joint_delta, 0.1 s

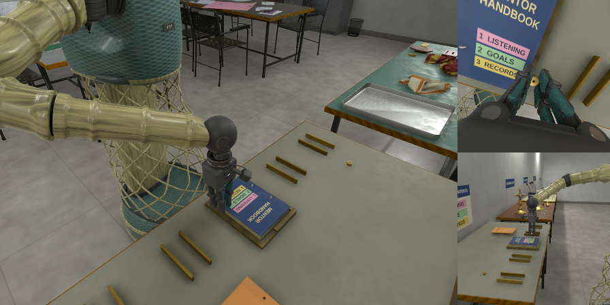R joints 75 62 82 109 76 73 -126, 659 -341 76, 0 0 -100, -9 -100 0, 14. Torso joints 748. Base. Camera 963 -765 653, -43 66 -61, 84 55 0

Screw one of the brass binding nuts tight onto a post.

R521450497469517513430486 B500500500
